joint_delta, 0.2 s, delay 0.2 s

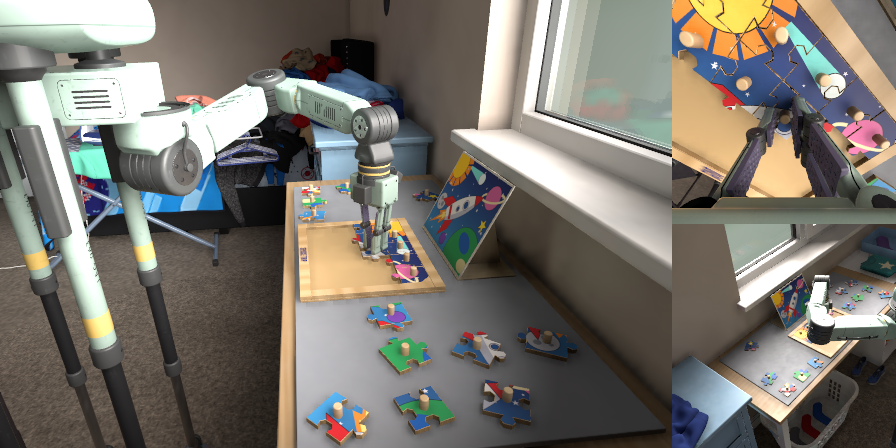R joints -62 104 88 123 77 84 -102, 627 -6 41, 0 0 -100, 66 -75 0, 18. Torso joints 552. Base. Camera 472 -826 452, 9 91 -41, 99 -11 -3

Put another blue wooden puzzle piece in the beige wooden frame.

R500505492498492504501508 B500500500
